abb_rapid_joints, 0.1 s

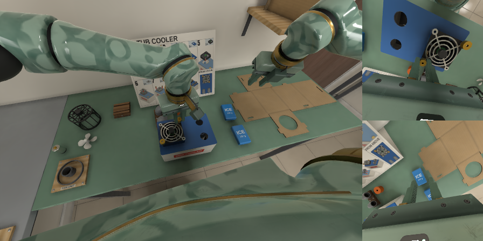R joints 116 85 -100 134 -136 106 38, 405 -381 214, 31 -12 -94, -39 -92 -1, 30. L joints 111 -2 -105 98 -105 86 -104, 373 -77 147, 0 0 -100, -7 100 0, 16. Torso joints 298. Base. Camera 147 -19 518, 50 -15 -85, -28 -96 0
T_ROB_R: MoveAbsJ [116.0,85.4,-100.2,133.7,-135.9,105.6,37.9], vmax, fine, tool0;
T_ROB_R: g_MoveTo 29.9;
T_ROB_L: MoveAbsJ [111.2,-2.2,-105.5,98.4,-104.7,86.1,-103.7], vmax, fine, tool0;
T_ROB_L: g_MoveTo 15.7;
Set_torso [297.9];
Set_base [0.0,0.0,0.0];

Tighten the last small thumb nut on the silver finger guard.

T_ROB_R: MoveAbsJ [116.0,85.5,-100.2,133.6,-135.9,105.6,37.8], vmax, fine, tool0;
T_ROB_L: MoveAbsJ [112.4,-3.1,-107.3,97.9,-101.9,83.8,-133.3], vmax, fine, tool0;
T_ROB_L: g_MoveTo 0.1;
Set_base [0.0,0.1,0.0];
